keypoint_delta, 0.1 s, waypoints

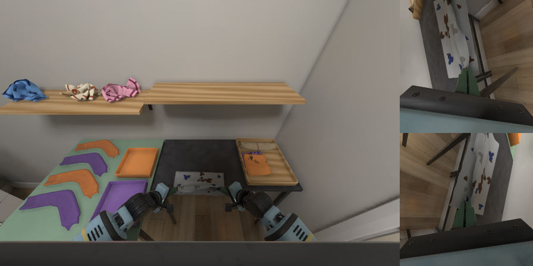R 118 654 302, -46 68 56, -43 -73 54, 2. L -129 654 300, 42 68 60, -40 73 -55, 2. Base. Head 0 42. Camera 680, 0 67 74, 100 0 0

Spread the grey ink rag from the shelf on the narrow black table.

R499500500509512492496489510 L501499501492514491505491509 B500500500 E500498
